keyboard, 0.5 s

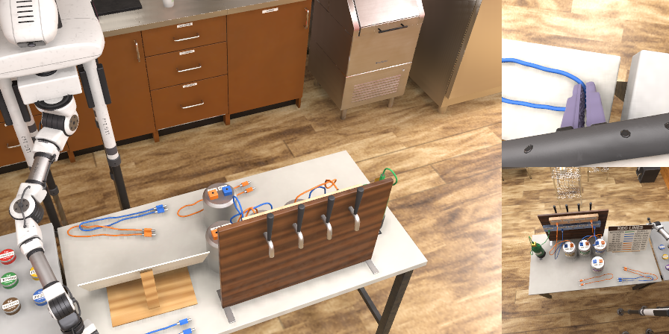R -503 1695 801, 29 91 -31, -73 0 -68, 5. Base. Camera 2450, 1 71 71, 100 -1 0

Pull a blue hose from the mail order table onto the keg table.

> a5 r53 s1
